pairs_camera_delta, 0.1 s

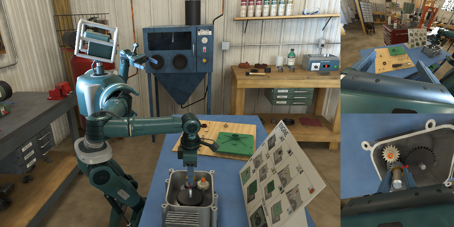R 75 227 927, 4 93 37, -12 37 -92, 32. L -126 -299 1554, 79 41 -46, -61 42 -67, 110. Base. Camera 682, -4 -93 -37

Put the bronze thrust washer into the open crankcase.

R: position x=+1 y=+14 z=+6 rotation rx=+0.0 ry=+0.0 rz=-0.1 grip=-32 | L: position x=+0 y=+0 z=+0 | base forward=+0 left=+0 turn_left=+0.0
